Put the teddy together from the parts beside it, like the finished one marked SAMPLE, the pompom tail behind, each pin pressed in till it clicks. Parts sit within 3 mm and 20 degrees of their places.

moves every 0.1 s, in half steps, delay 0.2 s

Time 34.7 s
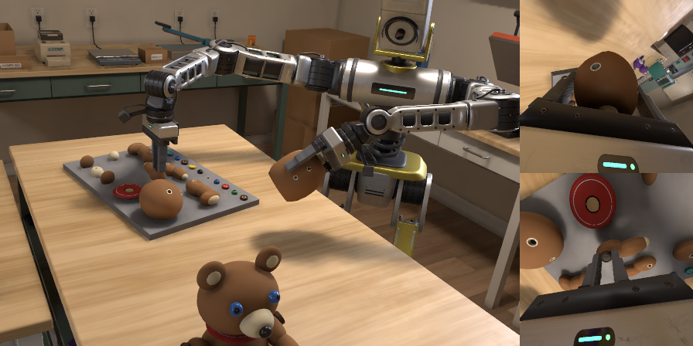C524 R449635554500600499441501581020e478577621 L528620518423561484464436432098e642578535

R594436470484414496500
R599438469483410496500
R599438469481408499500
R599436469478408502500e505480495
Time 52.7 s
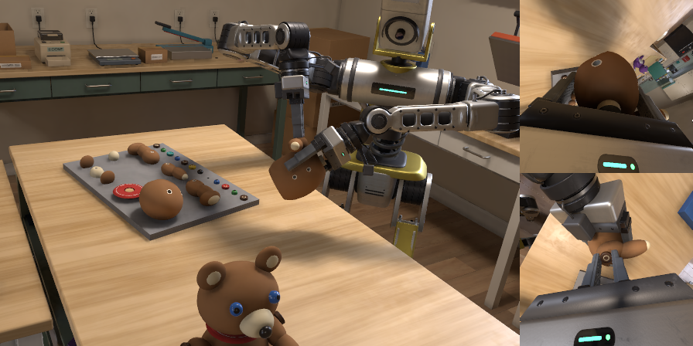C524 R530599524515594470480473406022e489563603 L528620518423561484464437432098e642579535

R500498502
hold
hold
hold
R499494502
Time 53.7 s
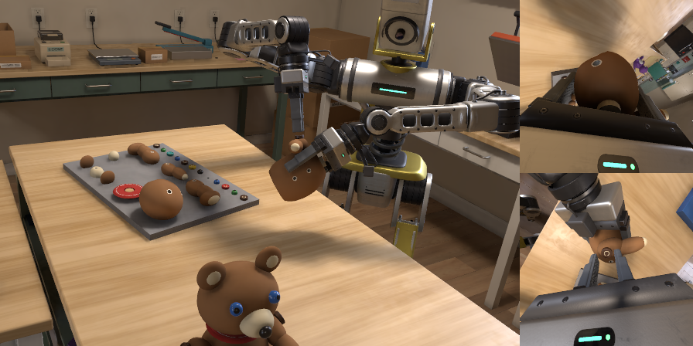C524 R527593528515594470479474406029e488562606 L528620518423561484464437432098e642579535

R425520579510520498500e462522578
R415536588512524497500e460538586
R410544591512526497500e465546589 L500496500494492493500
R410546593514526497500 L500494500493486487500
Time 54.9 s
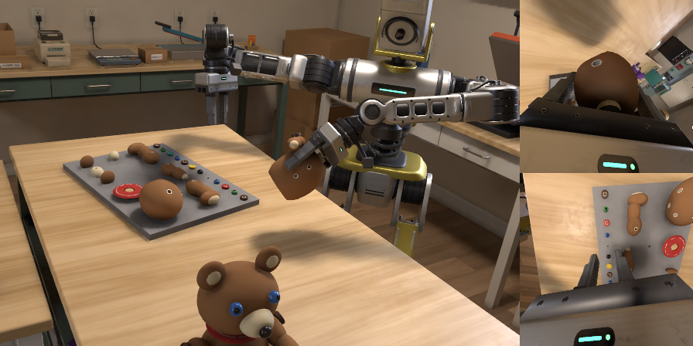C524 R476615582508599485434494425029e478590658 L528619518428565476465436432098e639574536

R408546591511528501500
R408546591511526501500e519514543
R410544593511526503500e519500541
R410544591510526506500e518492537
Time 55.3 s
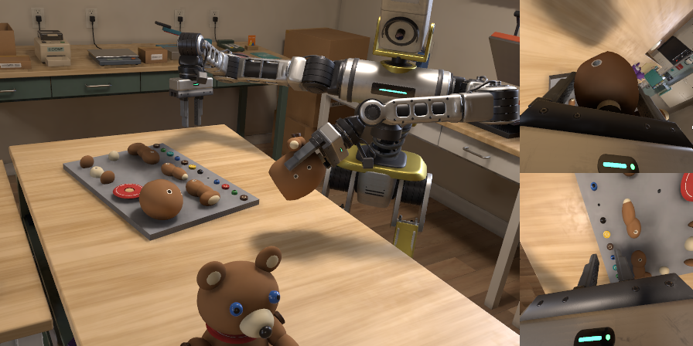C524 R457625602505600491420499440029e483597669 L528620518428565476465436432098e639574536

R414544584510524506500
R422544575507522504500
R444542555505516505500
R465538534503510503500
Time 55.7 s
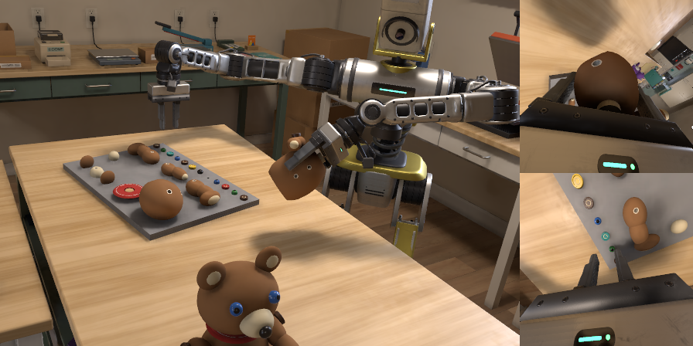C524 R437636623502600498409501458029e485596674 L528619518428565476465436432098e639574536

R483528513
R492518502500502502500
hold
R500502500
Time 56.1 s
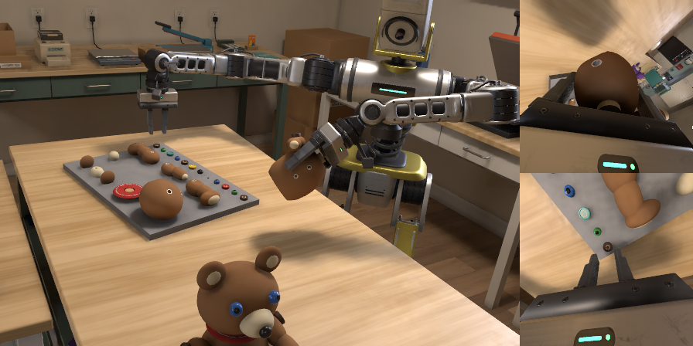C524 R432642628500600500407500462029e486595675 L528620518428565476465436432098e639574536

hold
hold
hold
R500512500
R500526500
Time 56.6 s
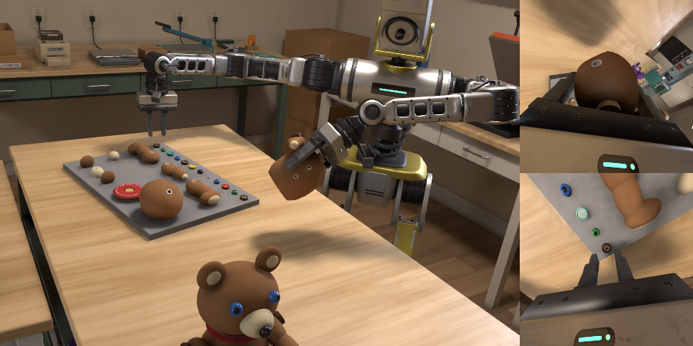C524 R432643628500600500407500463029e486595675 L528619518428565476465436432098e639574536

R498536500
R498538500
R500528500e500510498
R500514500500498500500e500508498
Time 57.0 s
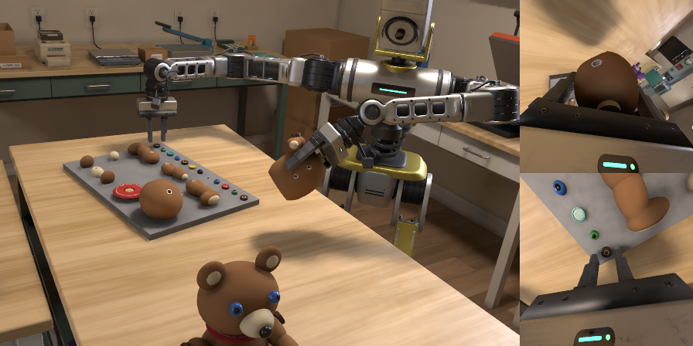C524 R432650628500600500407500463029e486595675 L528619518428565476465436432098e639574536

R500506500
R500502500500500500500
hold
hold
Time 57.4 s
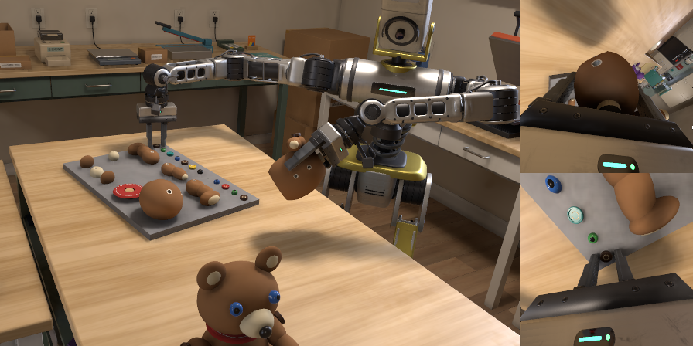C524 R432652628500600500407500462029e486596675 L528619518428565476465436432098e639574536

R500498500500500500471
hold
hold
hold
hold
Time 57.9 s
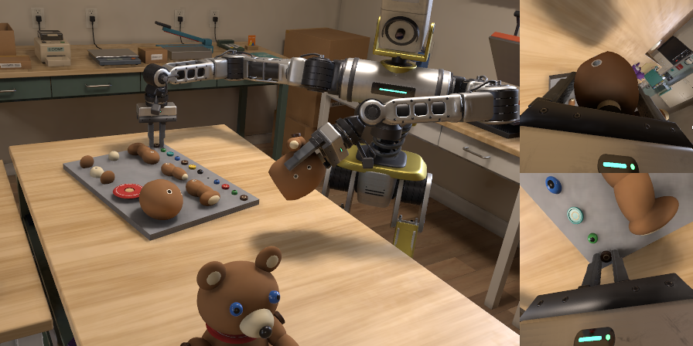C524 R432652628500600500407500462020e486596675 L528619518428565476465436432098e639574536

hold
R500496500
R500490500
R502478500
R501466498
R502452485
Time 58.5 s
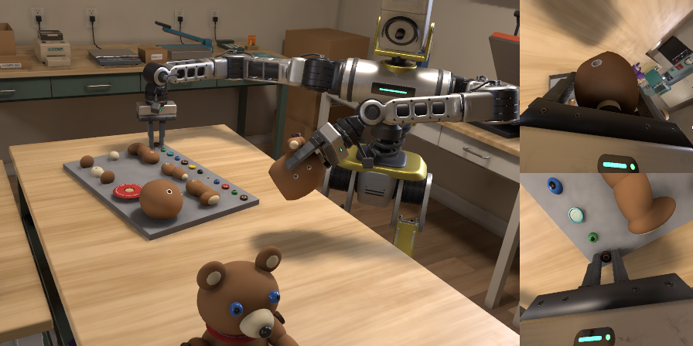C524 R432649627500600500407500462020e486596675 L528619518428565476465436432098e639574536

R503444464
R505442431
R505444406
R508456401
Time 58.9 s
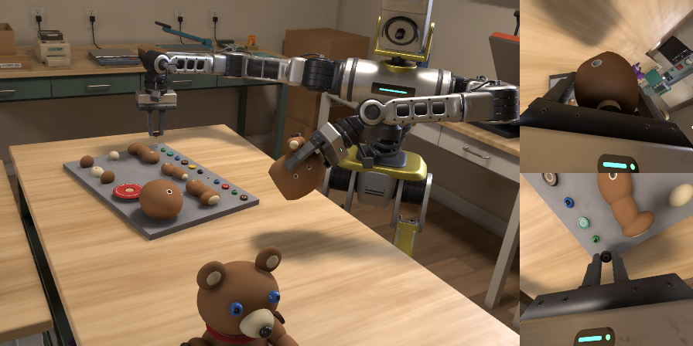C524 R432638619500600500407500462020e483593670 L528619518428565476465436432098e639574536

R508470411
R505492439
R503510464
R502518485
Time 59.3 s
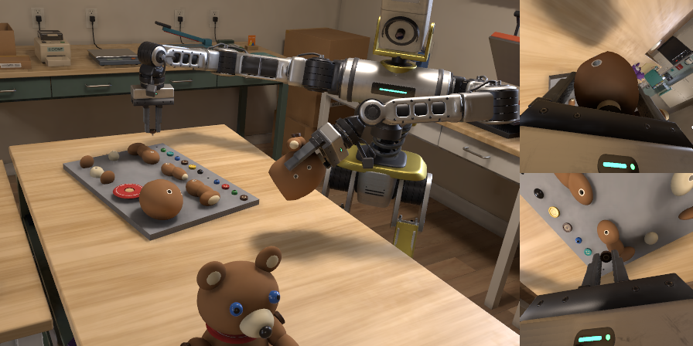C524 R433631601500600501407500462020e478589656 L528620518428565476465436432098e639574536

R501514496
R500508500
hold
hold
